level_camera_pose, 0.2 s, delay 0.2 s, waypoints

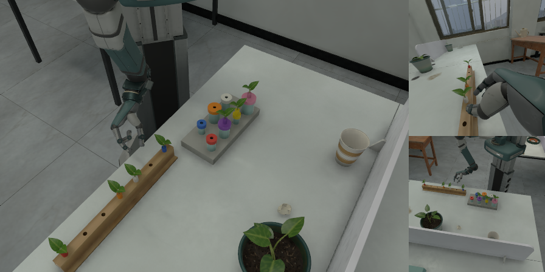R -212 807 646, 42 64 -65, -84 0 -55, 14, tips 15 26 124, 15 68 125, 6 43 74. Base. Camera 938, 0 76 65, 100 0 0
R447702412542564435416500445014t500500500i500500500m500500500 B500500500

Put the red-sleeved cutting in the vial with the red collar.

R425705397532566432410500457015t501500500m501501499
